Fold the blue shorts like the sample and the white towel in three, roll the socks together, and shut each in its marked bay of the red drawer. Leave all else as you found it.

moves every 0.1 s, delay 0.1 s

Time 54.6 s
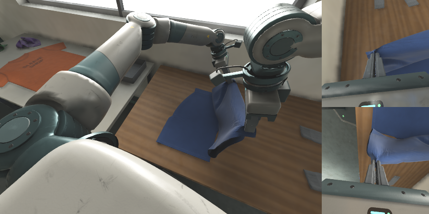C554 R565583290535593485538501592005e618501269 L598617378557579477462501407003e479546370 E532554

R505502496 L500499498
R511504494 L501499498
R519508491 L503499497
R525511488 L504498496499500499500
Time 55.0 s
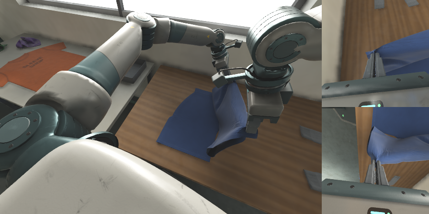C554 R569585288534593485538501592005e621503267 L599617378557579477462501407003e479546370 E532554

R529514487501501500500 L504498496
R530516487 L504499496499501499500
R527519488 L503499497499501498500
R521523490
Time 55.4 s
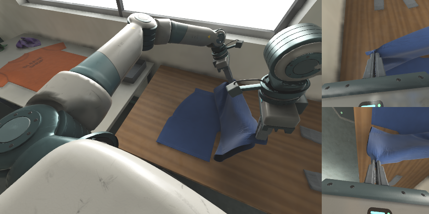C554 R577590285534593485539500592005e629508260 L600617377558578476462500408003e480548370 E532554

R507524496500500499500e506517502 L498499500499500497500
R492524502500500498500e491514519 L495499501499500496500
R479521507e480510530 L492501502499500496500
R471517510500500498500 L489501504498500496500
